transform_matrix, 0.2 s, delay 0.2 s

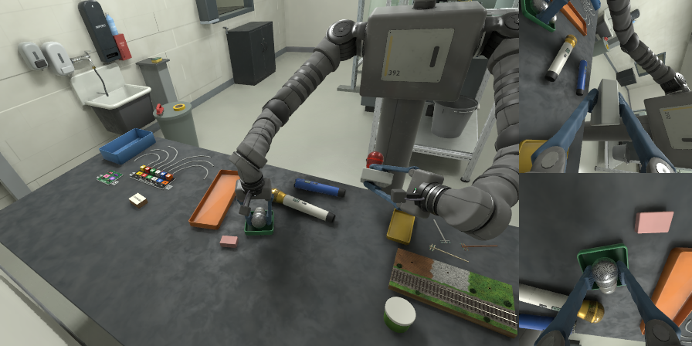R 620 -362 25, -11 -4 -99, 36 -93 0, 42. L 518 -52 186, -62 -73 -29, -56 16 81, 30. Camera 1146 -48 661, -70 -39 -60, -41 91 -11
right matrix: 0.928 0.357 -0.106 0.620 0.354 -0.934 -0.042 -0.362 -0.115 0.002 -0.993 0.025; gripper: 0.042
left matrix: 0.546 -0.565 -0.619 0.518 -0.663 0.161 -0.731 -0.052 0.512 0.810 -0.287 0.186; gripper: 0.030

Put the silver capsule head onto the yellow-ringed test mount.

right matrix: 0.915 0.391 -0.096 0.617 0.390 -0.920 -0.032 -0.358 -0.101 -0.008 -0.995 0.045; gripper: 0.033
left matrix: 0.550 -0.557 -0.622 0.518 -0.663 0.161 -0.731 -0.052 0.508 0.814 -0.281 0.187; gripper: 0.019
